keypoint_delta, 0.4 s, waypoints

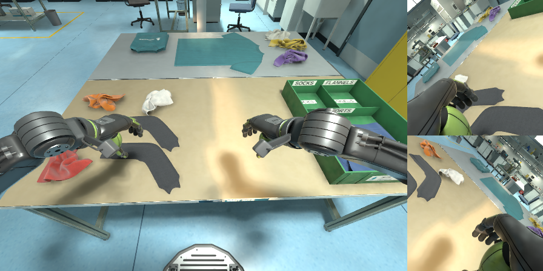R 148 404 308, -5 99 12, -34 -13 93, 60, tips 15 10 124, 21 84 125, 4 84 125, -13 84 121, -28 87 109. L -215 406 310, 4 99 13, -34 13 -93, 60, tips 15 -9 124, 21 -84 125, 4 -84 125, -13 -85 122, -28 -87 109. Base. Head 0 50. Camera 1424, 0 77 64, 100 0 0

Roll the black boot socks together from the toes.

R500500500t500500500i500500500m500500500r500500500l500499500 L500500500501499500501499500t500500500i500500500m500500500r500500500l500500500 B502599498 E500500
